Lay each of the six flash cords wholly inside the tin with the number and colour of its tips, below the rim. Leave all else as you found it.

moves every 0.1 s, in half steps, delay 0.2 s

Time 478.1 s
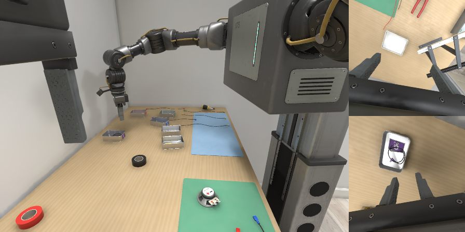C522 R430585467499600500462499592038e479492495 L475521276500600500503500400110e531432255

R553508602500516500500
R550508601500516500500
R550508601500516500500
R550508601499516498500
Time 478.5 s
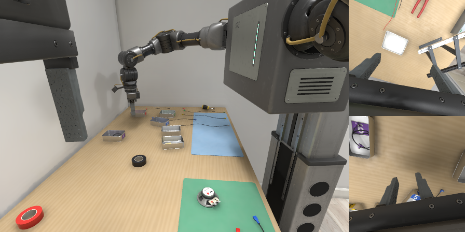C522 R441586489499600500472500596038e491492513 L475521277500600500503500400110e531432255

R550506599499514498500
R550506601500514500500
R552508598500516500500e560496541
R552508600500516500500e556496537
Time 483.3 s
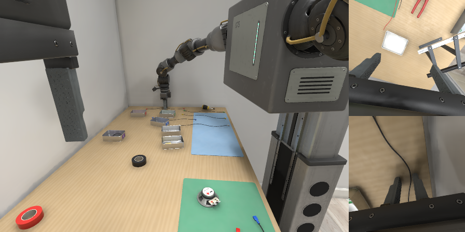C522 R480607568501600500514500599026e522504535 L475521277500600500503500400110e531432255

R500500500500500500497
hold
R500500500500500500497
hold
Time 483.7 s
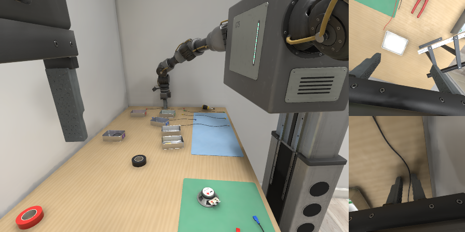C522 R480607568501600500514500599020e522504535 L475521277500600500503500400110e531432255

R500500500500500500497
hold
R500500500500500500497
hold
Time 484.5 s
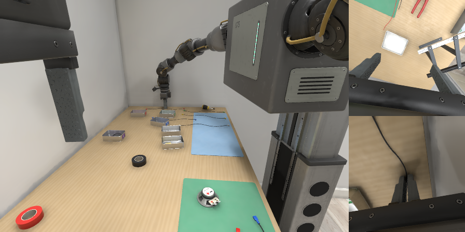C522 R480607568501600500514500599006e522504535 L475521277500600500503500400110e531432255

hold
hold
hold
R500492500
R497484499497500499500
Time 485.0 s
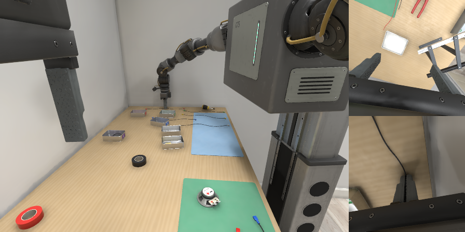C522 R480607568500600500514500599002e523504536 L475521277500600500503500400110e531432255

R494470496
R491456493
R488442490
R484430487500498500500
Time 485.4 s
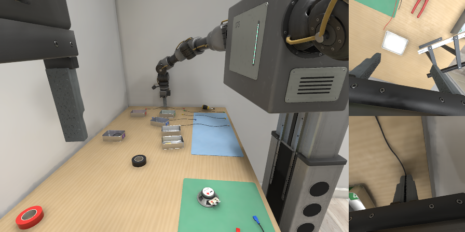C522 R479603567501600499514501599002e523502536 L475521277500600500503500400110e531432255

R482422487500494500500
R480422486500492500500
R479426484500488500500
R479432484500484500500
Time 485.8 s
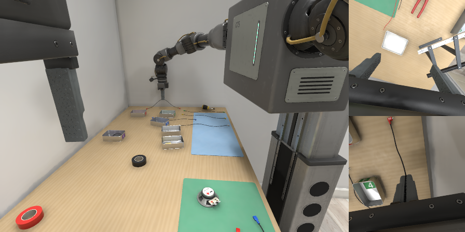C522 R477589565500600500512500599002e525495538 L475521277500600500503500400110e531432255

R477438483499480498500
R473444480499474498500
R464452473500466500500e472466483
R453460466500458500500e463466480
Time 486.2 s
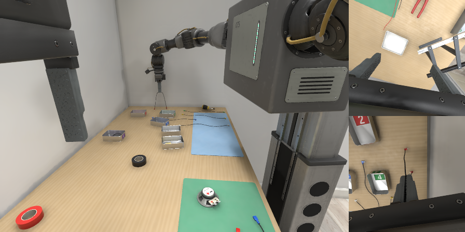C522 R471573561500600500498500600002e525488538 L475521277500600500503500400110e531432255

R442470460500448500500e452474473
R434480450500438500500
R426490444500430500500
R420496440500424500500
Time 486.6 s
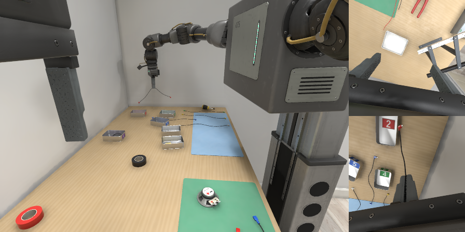C522 R460565553500600500463500593002e517482534 L475521277500600500503500400110e531432255

R421498442500428500500
R432498451500438500500
R447500462500450500500
R462500472500462500500
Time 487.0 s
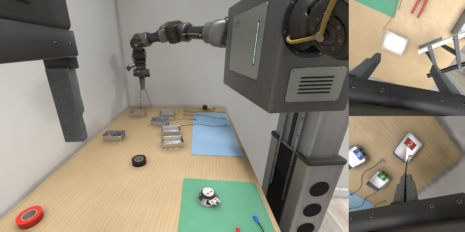C522 R444564541501600500421501562002e501480523 L475521277500600500503500400110e531432255

R477500483501476502500
R488500492501488502500
R495498498
hold
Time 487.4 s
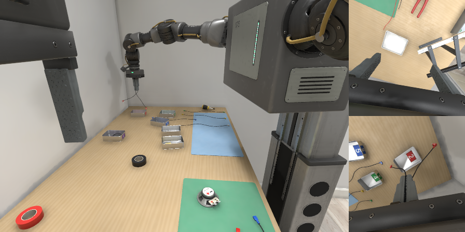C522 R437564536500600500408500540002e493480514 L475521277500600500503500400110e531432255

R500500500
hold
hold
hold
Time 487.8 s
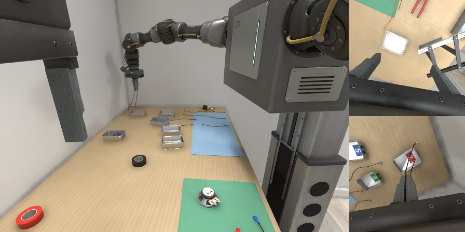C522 R436564535500600500408500539002e492480513 L475521277500600500503500400110e531432255

hold
hold
hold
hold
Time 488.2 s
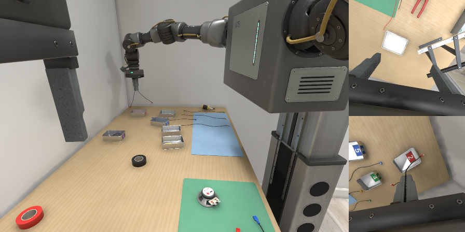C522 R436564535500600500408500539002e492480513 L475521277500600500503500400110e531432255

hold
hold
hold
hold
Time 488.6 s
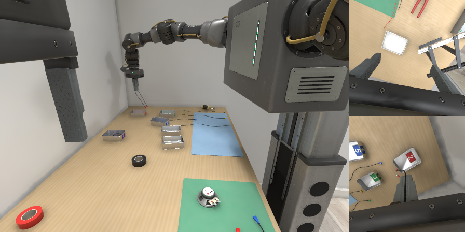C522 R436564535500600500408500540002e492480513 L475521277500600500503500400110e531432255

hold
hold
hold
hold
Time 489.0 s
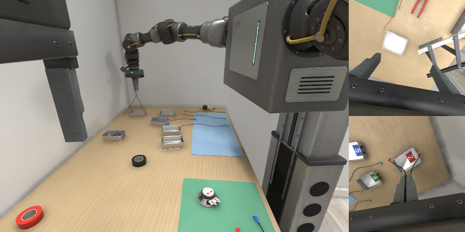C522 R436564535500600500408500540002e492480513 L475521277500600500503500400110e531432255

hold
hold
hold
hold
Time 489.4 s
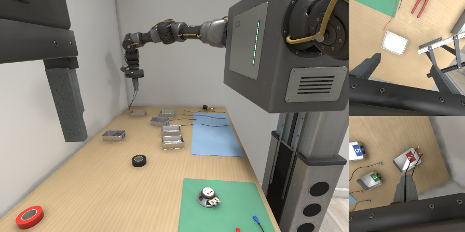C522 R436564535500600500408500540002e492480513 L475521277500600500503500400110e531432255

hold
hold
hold
hold
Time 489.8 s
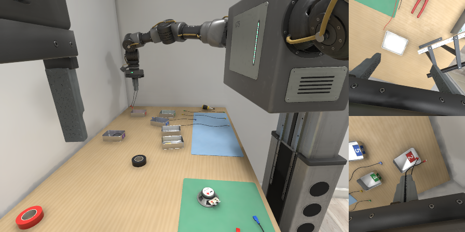C522 R436564535500600500408500540002e492480513 L475521277500600500503500400110e531432255

hold
hold
hold
hold
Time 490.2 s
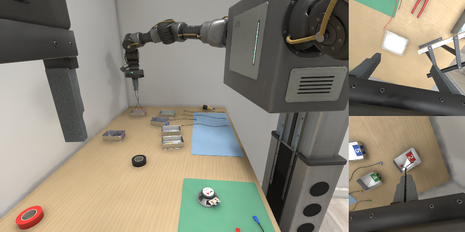C522 R436564535500600500408500540002e492480513 L475521277500600500503500400110e531432255

R500510500
R500524500
R501544502
R501560502500506500500
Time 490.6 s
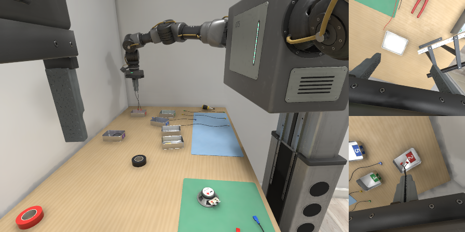C522 R436565535500600500408500540002e492480513 L475521277500600500503500400110e531432255

R500568500500522500500
R500566500500540500500
R500554500500564500500
R500538500500584500500
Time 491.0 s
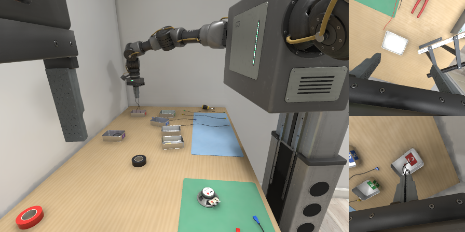C522 R436578535501600500413501550002e491488512 L475521277500600500503500400110e531432255

R500524500500598500500
R500518500501606502500
R502516499501610502500e499522496
R503514501500610500500e496516495
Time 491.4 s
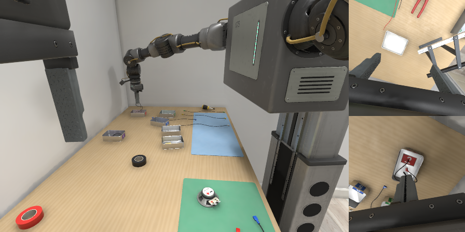C522 R436586536501600500452501588002e488498509 L475521277500600500503500400110e531432255

R500514500500610500500e495514491
R499516498500610500500e495514491
R500514500500612500500e495512491
R501514502499610498500e494510489
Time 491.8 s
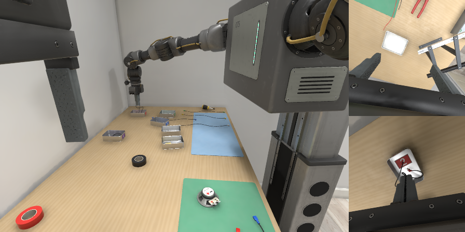C522 R436589535500600500543500590002e488502507 L475521277500600500503500400110e531432255

R500514500499612498500e494510489
R499514498500612500500e491520482
R500516500502612499500e490522478
R501516502502612499500
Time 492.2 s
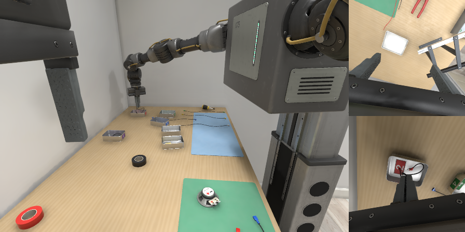C522 R436592535500600499596500529002e487504505 L475521277500600500503500400110e531432255

R500514500500610500500
R500516500500612500500
R500516500500612500500e500512494
R502516499500612500500e502508499
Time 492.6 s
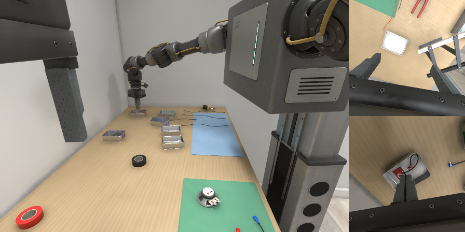C522 R436596535500600500585500448002e484509500 L475521277500600500503500400110e531432255

R500514500500610500500e502508499
R500514500500610500500e501510497
R500514500500612500500e501510497
R500512500500612500500e500510496
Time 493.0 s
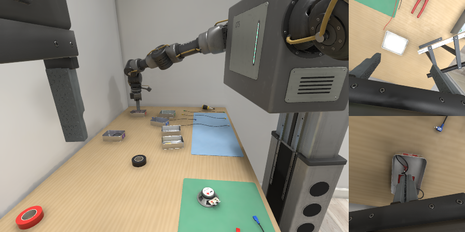C522 R436599535500600500529500404002e484512499 L475521277500600500503500400110e531432255

R500510500500610500500e502506499
R501506502500610500500e503502503
R500504500500602500500
R500502500500590500500e499504496
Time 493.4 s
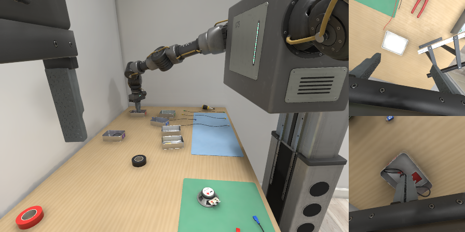C522 R436602535500600500440500420002e484514498 L475521277500600500503500400110e531432255

R500502500500560500500
R500500500500530500500e503494507
R500500500500512500500
hold
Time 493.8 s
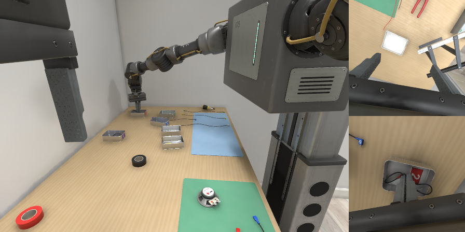C522 R436602535501600500407501464002e484514498 L475521277500600500503500400110e531432255

hold
hold
hold
R500504500
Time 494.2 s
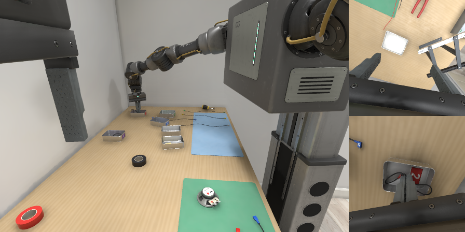C522 R436602535500600500406500467002e485514498 L475521277500600500503500400110e531432255

R500508500501498502500
R500510500
R499510503
R498510501
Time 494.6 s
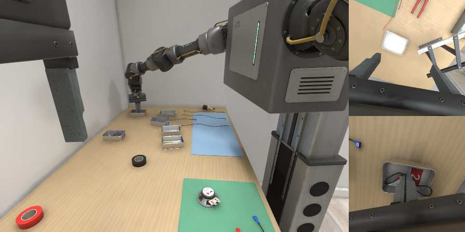C522 R436604535500600500406500466002e485514498 L475521277500600500503500400110e531432255

R500510500500500500512
R500500500
hold
hold
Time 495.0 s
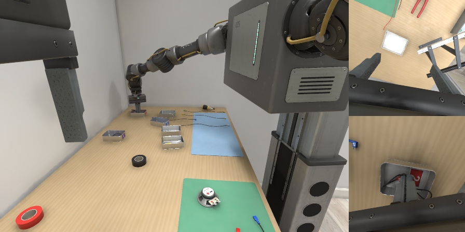C522 R436605535500600500406500466002e485516498 L475521277500600500503500400110e531432255

hold
hold
hold
R500500500500470500500
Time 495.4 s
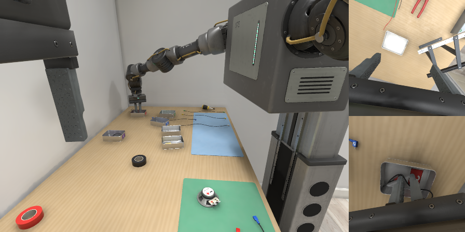C522 R436605536500600500406500466014e485516498 L475521277500600500503500400110e531432255

R500500500500444500500
R501498502500458500500
R500498500500484500500
hold
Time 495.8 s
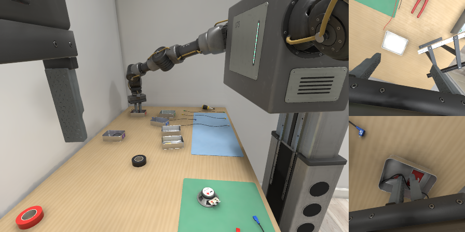C522 R436605536500600500417500444014e486514500 L475521277500600500503500400110e531432255

hold
R500486500500488500500
R500470500500472500500
R497450499500448500500
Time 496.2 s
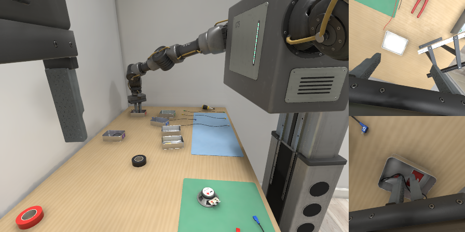C522 R436604535500600500420500440014e486513500 L475521277500600500503500400110e531432255

R495438498500424500500
R488436496500406500500
R485446495500398500500e492464496
R483456494499406498500e484480480
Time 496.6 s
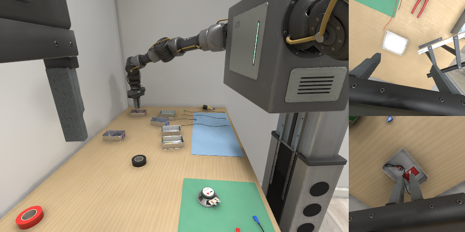C522 R435595535499600500446500416014e487503507 L475521277500600500503500400110e531432255

R483466496499422498500e487480481
R491478499500452500500e493486494
R497490499500480500500e499494496
Re499498498
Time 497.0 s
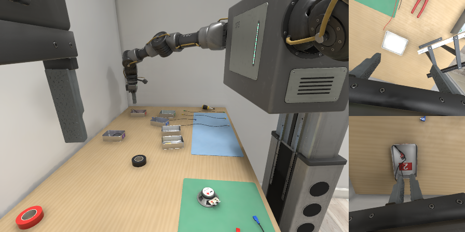C522 R432585535500600500513500401014e485496505 L475521277500600500503500400110e531432255

hold
hold
hold
R495504504503482501504
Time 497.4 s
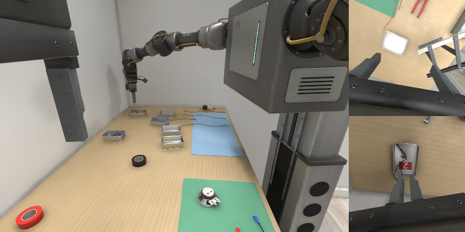C522 R431584534500600500521500402014e485495504 L475521277500600500503500400110e531432255

R491510510503458501500
R484518514500432500500e483544466
R483518511500436500500e480558458
R488510502501468502500e492534478
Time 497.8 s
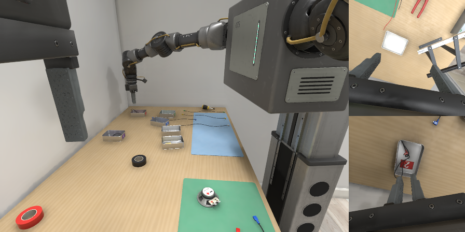C522 R430585536500600500542500409018e484496503 L475521277500600500503500400110e531432255

R497502499501492502500
hold
hold
R501506502499516503497
